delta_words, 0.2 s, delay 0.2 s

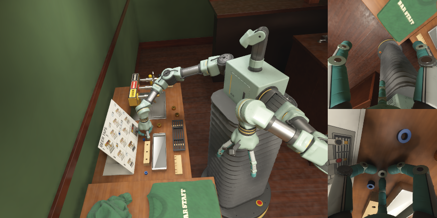R -222 1204 1136, -2 100 -2, 99 2 -16, 29, tips 0 -22 133, 19 11 132, -20 11 132. L 239 753 570, 0 100 0, -98 0 21, 142, tips 0 82 147, 71 -41 147, -71 -41 147. Base. Camera 1204, -5 65 76, 100 8 0

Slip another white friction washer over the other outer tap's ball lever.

R down 2 near 1 tipaway 0 close 8t500505500i496498501m504498500 L right 0 tipaway 0 B500500500
